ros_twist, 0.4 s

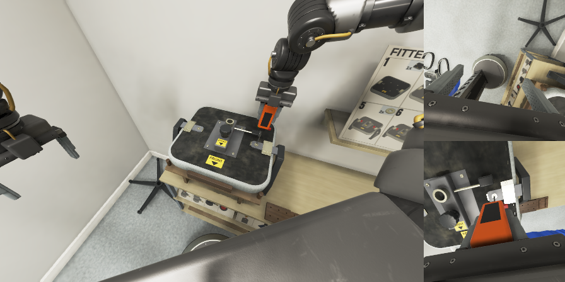R 463 -320 407, -1 0 -100, -59 -81 1, 42. L 377 313 454, -11 12 -99, 81 -57 -16, 110. Base. Head -15 50. Camera 125 -20 752, 62 -17 -77, -26 -97 0

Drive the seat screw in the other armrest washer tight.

right_twist: {linear: {x: -0.001, y: 0.001, z: -0.019}, angular: {x: 0.00, y: 0.00, z: 0.00}}
right_gripper: {position: 0.032}
left_twist: {linear: {x: 0.000, y: 0.000, z: 0.000}, angular: {x: 0.00, y: 0.00, z: 0.00}}
left_gripper: {position: 0.110}
cmd_vel: {linear: {x: 0.000, y: 0.000}, angular: {z: 0.000}}
head: {pan: 0.00, tilt: 0.00}
